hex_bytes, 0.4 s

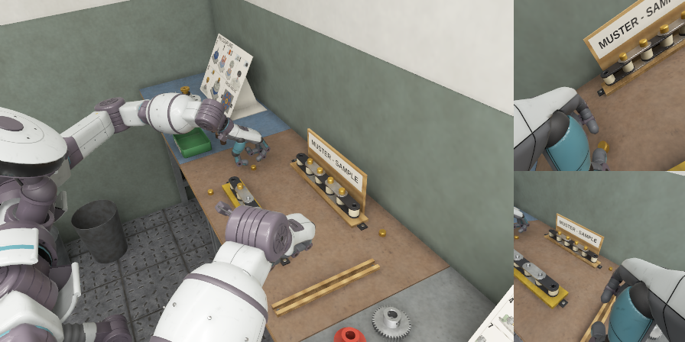R -4 669 604, -16 97 20, 77 0 63, 21, tips 24 29 134, 25 87 135, 9 54 93. L -100 812 1191, 0 100 0, -91 0 -42, 15, tips 24 -33 134, 26 -83 135, 8 -54 93. Base. Camera 1693, -6 58 81, 99 10 0

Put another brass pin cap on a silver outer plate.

800800800800800800D468008008008008008008008008007C47D6858800800800DF5800800800800800800800800800800800800
